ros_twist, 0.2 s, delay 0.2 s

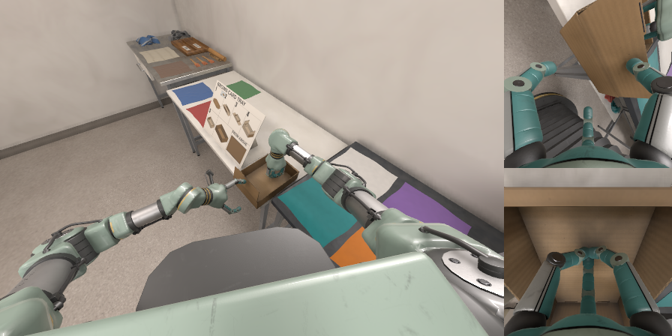R 560 -204 817, 1 -1 -100, -100 3 -1, 0, tips 0 -4 146, 4 4 146, -5 4 146. L 452 -1 872, 34 -62 -71, 34 -62 71, 110, tips 0 69 145, 52 -30 147, -52 -30 147. Base. Head -10 52. Camera 95 -12 1501, 61 -11 -79, -17 -98 0

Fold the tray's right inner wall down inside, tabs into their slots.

right_twist: {linear: {x: 0.000, y: 0.000, z: 0.000}, angular: {x: 0.00, y: 0.00, z: 0.00}}
right_gripper: {position: 0.041}
right_thumb: {thumb_x: 0.000, thumb_y: 0.000, thumb_z: 0.000}
right_index: {index_x: 0.000, index_y: 0.000, index_z: 0.000}
right_middle: {middle_x: 0.000, middle_y: 0.000, middle_z: 0.000}
left_twist: {linear: {x: 0.010, y: -0.021, z: 0.006}, angular: {x: 0.00, y: 0.00, z: 0.00}}
left_gripper: {position: 0.103}
left_thumb: {thumb_x: 0.000, thumb_y: -0.013, thumb_z: -0.002}
left_index: {index_x: 0.000, index_y: 0.000, index_z: 0.000}
left_middle: {middle_x: 0.000, middle_y: 0.000, middle_z: 0.000}
cmd_vel: {linear: {x: 0.000, y: 0.000}, angular: {z: 0.00}}
head: {pan: 0.00, tilt: 0.00}
